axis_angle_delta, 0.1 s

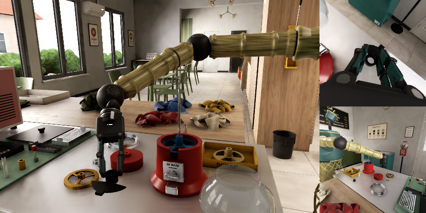R 919 -80 104, 4 71 -71, 100 -6 0, 32. Base. Camera 903 513 415, -19 -95 -24, -98 20 -2

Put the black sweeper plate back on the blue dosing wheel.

position: -0.5 -0.2 5.3; rotation: 0.05 0.66 0.75 0.3; gripper: 2.1
base: 0.0 0.0 0.0
